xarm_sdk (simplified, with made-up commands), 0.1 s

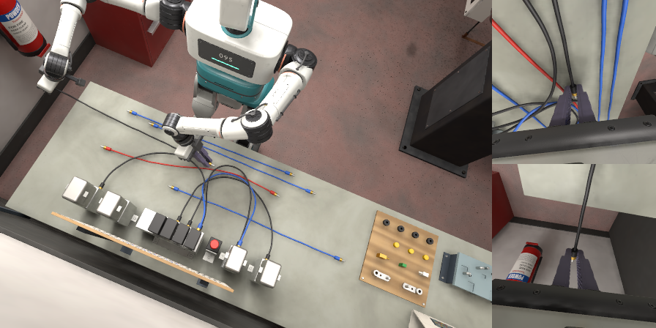R 387 -622 68, 0 -50 -87, 100 1 0, 12. L 408 50 17, 2 50 -87, -100 4 0, 12. Base. Camera 780 214 1241, -33 -1 -94, -37 92 12
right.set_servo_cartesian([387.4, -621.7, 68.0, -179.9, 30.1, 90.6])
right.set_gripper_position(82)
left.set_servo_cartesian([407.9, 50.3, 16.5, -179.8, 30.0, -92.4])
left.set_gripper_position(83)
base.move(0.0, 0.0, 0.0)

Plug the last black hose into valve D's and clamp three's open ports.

right.set_servo_cartesian([387.6, -621.1, 69.5, -179.9, 30.0, 90.7])
right.set_gripper_position(3)
left.set_servo_cartesian([407.9, 50.3, 17.5, -179.8, 30.0, -92.4])
left.set_gripper_position(2)
